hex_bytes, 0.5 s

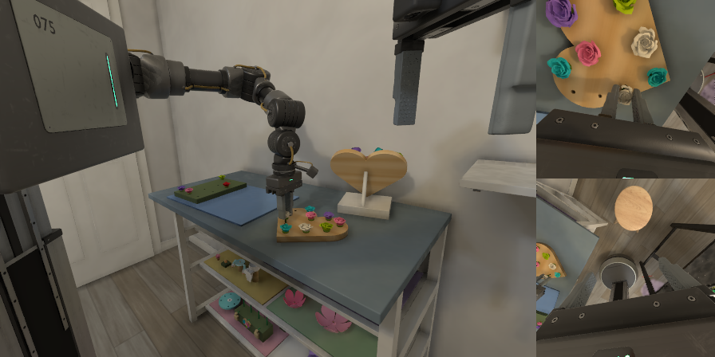R 153 10 226, 0 100 0, 4 0 -100, 110. L 38 293 692, 0 100 0, -67 0 -74, 23. Camera 345, -1 26 97, 100 5 0

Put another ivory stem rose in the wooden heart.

8008008008008008000007F78078BC800800800CBB
